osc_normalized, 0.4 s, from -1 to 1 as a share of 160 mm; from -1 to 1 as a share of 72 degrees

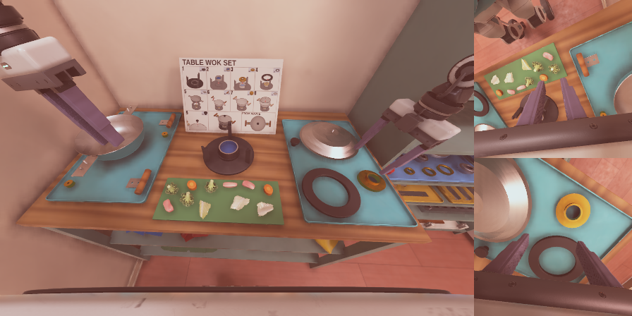R 467 -424 114, 0 15 -99, -95 -31 -5, 93. L 395 272 263, -4 -20 -98, 31 93 -20, 30. Base. Head 0 50. Camera 147 0 494, 64 0 -77, 0 -100 0

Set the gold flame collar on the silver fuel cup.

[-0.091, -0.350, -0.135, 0.023, 0.039, -0.059, -0.45, 0.000, 0.000, 0.000, 0.000, 0.000, 0.000, 0.53, 0.000, 0.000, 0.000, 0.000, 0.000]
